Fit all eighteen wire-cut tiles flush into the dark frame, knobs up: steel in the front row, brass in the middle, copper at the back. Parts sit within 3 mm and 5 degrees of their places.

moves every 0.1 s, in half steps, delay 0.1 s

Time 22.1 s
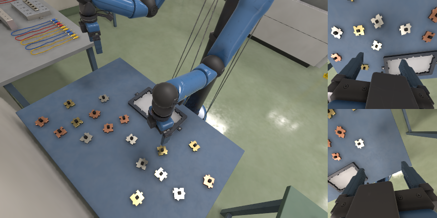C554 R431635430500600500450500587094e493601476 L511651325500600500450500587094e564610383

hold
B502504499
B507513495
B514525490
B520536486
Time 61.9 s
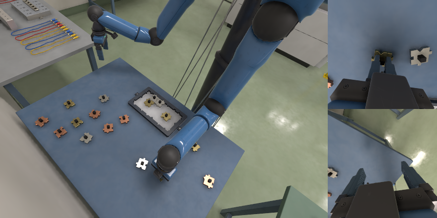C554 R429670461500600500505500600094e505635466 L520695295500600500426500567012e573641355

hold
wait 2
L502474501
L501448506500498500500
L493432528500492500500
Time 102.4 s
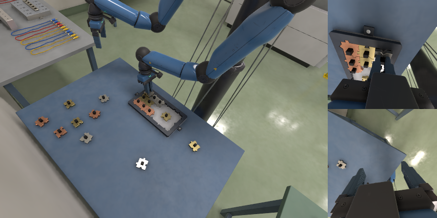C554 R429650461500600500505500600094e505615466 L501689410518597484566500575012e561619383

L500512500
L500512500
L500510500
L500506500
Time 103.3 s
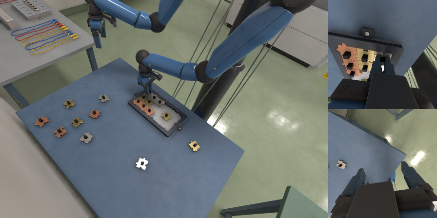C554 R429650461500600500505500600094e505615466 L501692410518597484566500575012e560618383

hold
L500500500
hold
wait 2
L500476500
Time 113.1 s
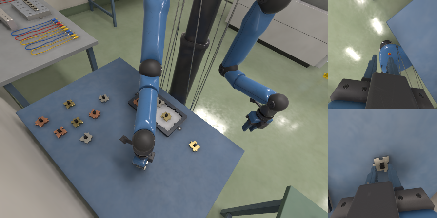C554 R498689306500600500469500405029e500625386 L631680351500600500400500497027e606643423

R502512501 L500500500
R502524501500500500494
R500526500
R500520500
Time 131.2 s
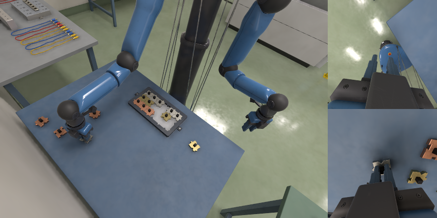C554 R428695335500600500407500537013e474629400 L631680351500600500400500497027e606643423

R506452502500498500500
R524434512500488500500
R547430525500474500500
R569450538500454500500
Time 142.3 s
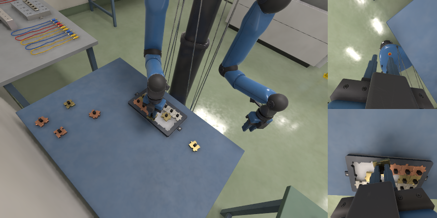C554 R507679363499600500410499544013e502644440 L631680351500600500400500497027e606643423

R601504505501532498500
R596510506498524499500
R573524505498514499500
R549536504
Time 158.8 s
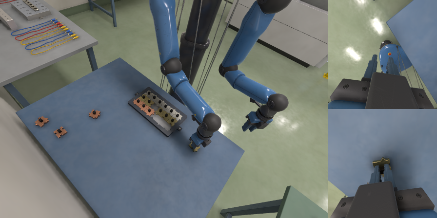C554 R563695331500600500416500446013e524631401 L631680351500600500400500497027e606644423

R497454503
R483436517500498500500
R468432536500496500500
R450454555501492498500
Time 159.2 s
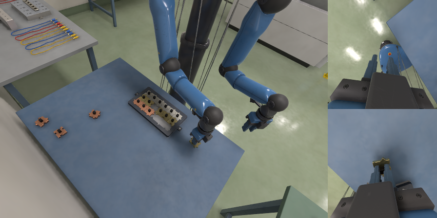C554 R562686332500600499416500445013e523632403 L631680350500600500400500497027e606643423

R437478568503490500500
R431492573502490501500
R429498574500488503500
R431502575502488501500
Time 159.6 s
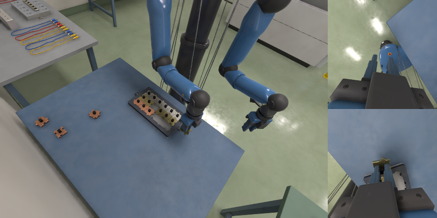C554 R547679348501600499421500439013e514639416 L631680351500600500400500497027e606644423

R431502575500488500500
R431500575500488500500
R431500575502490501500
R432500574502490501500
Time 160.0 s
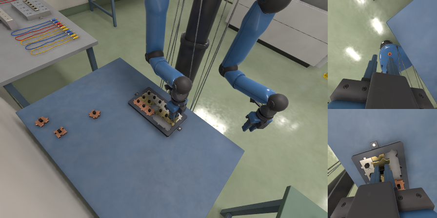C554 R533679362501600499426500433013e505643434 L631680351500600500400500497027e606644423

R432502574500488500500
R434504572500490500500
R439510566500492503500
R453526552
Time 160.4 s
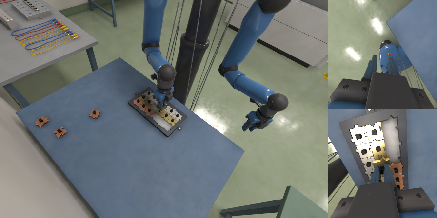C554 R518680379501600499432501427013e499643454 L631680351500600500400500497027e606644423

R469538534
R485536516
R495528503
R500516500
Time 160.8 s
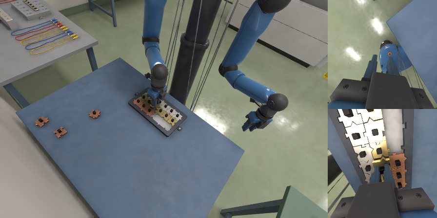C554 R510687387500600500433500426013e498640465 L631680351500600500400500497027e606644423

hold
hold
hold
R499498502500498500500
R499500502
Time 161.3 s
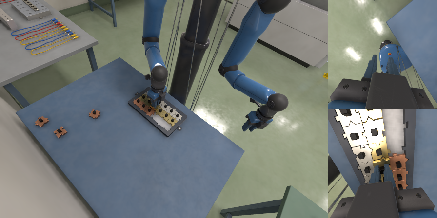C554 R510689387500600499433500425013e498640465 L631680351500600500400500497027e606643423

R499502502
R499504502
R500508500
R500512500
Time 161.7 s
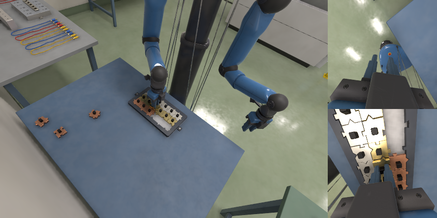C554 R510690387500600500434500425013e498640466 L631680351500600500400500497027e606643423

R500514500
R500512500
R500506500
hold
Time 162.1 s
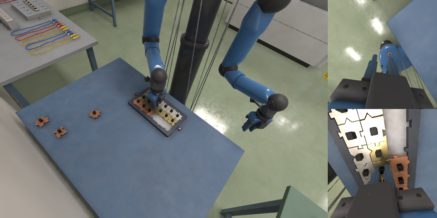C554 R510693387500600500434500425013e498640466 L631680351500600500400500497027e606644423

hold
R502500501501500498515
hold
R500500500
hold
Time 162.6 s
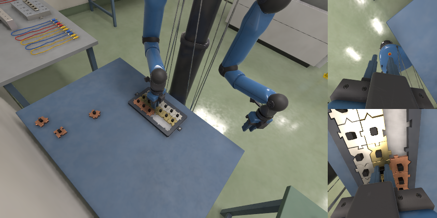C554 R510693387500600500434500425013e498640466 L631680351500600500400500497027e606643423

hold
hold
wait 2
R496476499
R484456497
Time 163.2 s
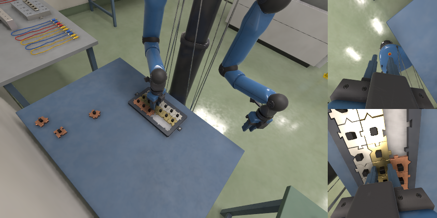C554 R510693387501600500434500425028e498640466 L631680351500600500400500497027e606643423

R451462491500494500500
R417476484500488500500
R401486479500484500500
R397496478500478503500
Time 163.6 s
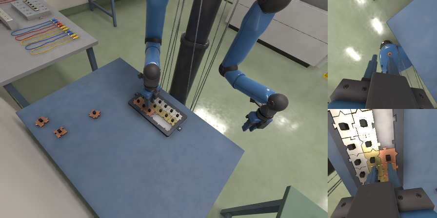C554 R500685385501600500437500422028e503641463 L631680351500600500400500497027e606644423

R394500478500476503500
R396500479502476501500
R396500479502476501500
R394500478499476502500
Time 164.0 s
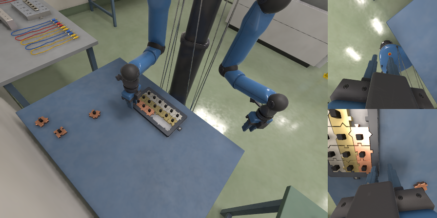C554 R477685380501600500451501413028e506643452 L631680351500600500400500497027e606644423

R394500478499476502500
R394500478500476503500
R396500479500478503500
R400502480500480503500
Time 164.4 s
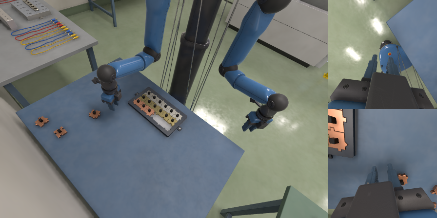C554 R454685375501600500468500405028e499644438 L631680351500600500400500497027e606644423

R411506482500484503500
R427510485502490501500
R452516489
R475518495499498502500
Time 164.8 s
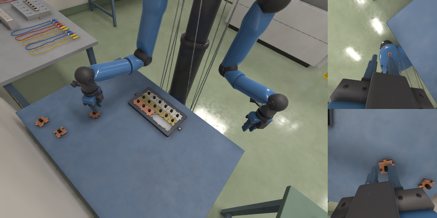C554 R434686371501600501479501402028e488642427 L631680351500600500400500497027e606643423

R491512498
hold
hold
hold
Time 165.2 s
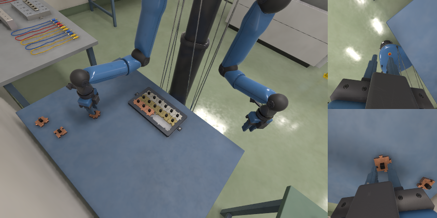C554 R431689370501600500480500402028e487641426 L631680351500600500400500497027e606643423

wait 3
R500500500
hold
hold
R497512500
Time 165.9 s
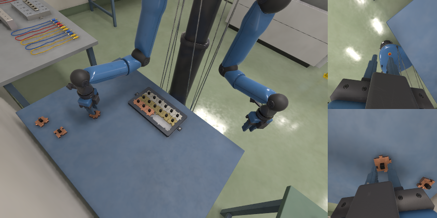C554 R431689370500600500480500402028e487641426 L631680351500600500400500497027e606643423

R497524500500500500495
R499526502
R502524501
R502514501
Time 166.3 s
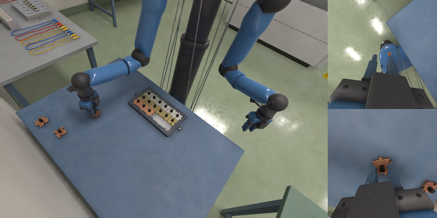C554 R430694370500600500480500402023e487641426 L631680351500600500400500497027e606643423

hold
hold
R500500500500500500477
hold
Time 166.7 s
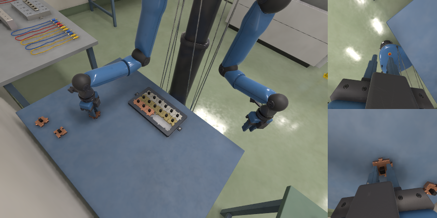C554 R430695370500600500480500402023e487641426 L631680351500600500400500497027e606643423

hold
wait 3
R500476500
R504452501500502500500
R525436497500514500500
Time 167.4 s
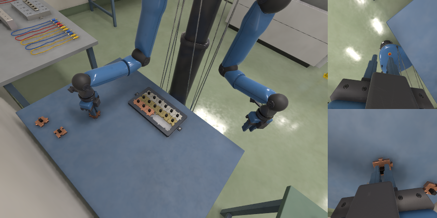C554 R431693370500600500480500402013e487641426 L631680351500600500400500497027e606644423

R549432496500528500500
R575450494500546500500
R594474492501562498500
R602492492501572498500
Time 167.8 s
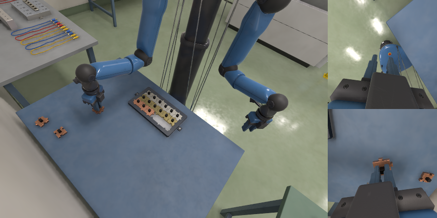C554 R441680369500600500460500408013e491642428 L631680351500600500400500497027e606643423

R602498492500576500500
R602500492498578499500
R602500492498578499500
R602500492501578498500
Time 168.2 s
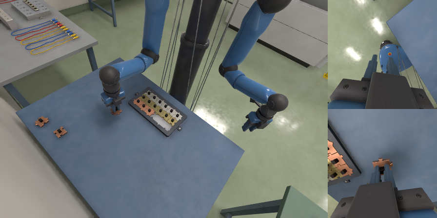C554 R463679368500600500417499445013e499643436 L631680351500600500400500497027e606644423

R603498491500578497500
R603498491498578499500
R602500492500578500500
R602500492498578499500
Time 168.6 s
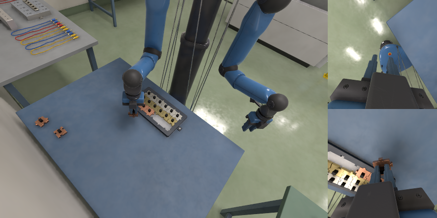C554 R486679366499600500400499501013e502644441 L631680351500600500400500497027e606643423

R601500490498574499500
R598502490500564497500
R593508493500550497500
R572524494498532499500
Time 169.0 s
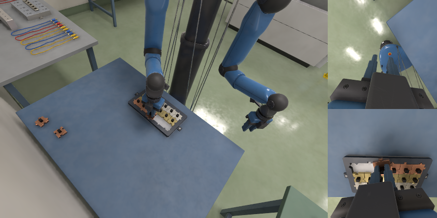C554 R505680365499600500413499549013e502644441 L631680351500600500400500497027e606643423

R548538495500516500500
R525536497
R508528499500502497500
R500516500
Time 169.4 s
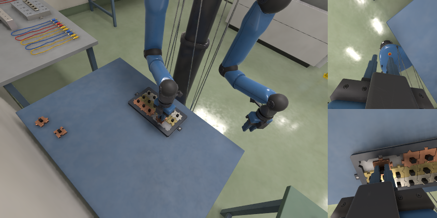C554 R519687364499600500425499566013e502644440 L631680351500600500400500497027e606644423

hold
hold
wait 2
R500502500
R500506500
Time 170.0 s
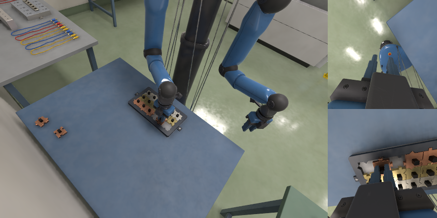C554 R519689364500600500425500566013e502644441 L631680351500600500400500497027e606643423

R500508503
R500512503
R500512500
R500510500
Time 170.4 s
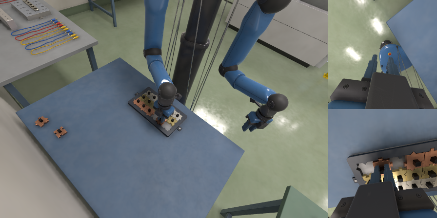C554 R519691364500600500425500566013e502644441 L631680351500600500400500497027e606643423

R500506500
hold
hold
R500500500500500500515
hold
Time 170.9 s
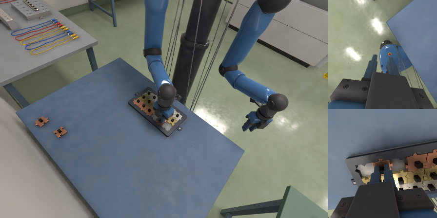C554 R519693364500600500425500566013e502644442 L631680351500600500400500497027e606643423

hold
hold
hold
hold
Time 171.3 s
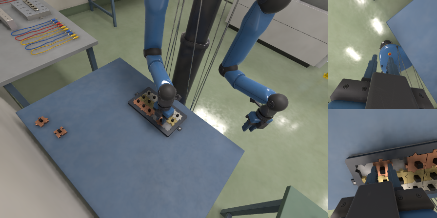C554 R519693364500600500425500566028e502644442 L631680351500600500400500497027e606643423

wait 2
R496478499
R487458497
R454460491
R419474486
